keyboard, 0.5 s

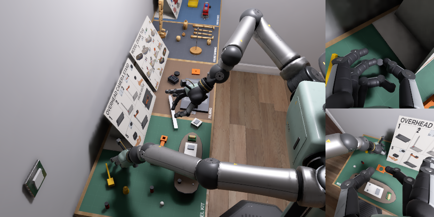R 64 862 829, -69 70 -18, -26 0 97, 24, tips 0 -22 144, 23 99 132, 0 20 146, -23 102 129. L -182 1164 800, -41 79 46, 74 0 67, 12, tips 0 16 145, 23 -35 146, 0 -13 144, -23 22 98. Base. Camera 1188, 1 72 70, 100 -1 0

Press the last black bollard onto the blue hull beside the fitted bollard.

R> x1 L> d1 r12 s1 x12 thumb 0 -4 -2
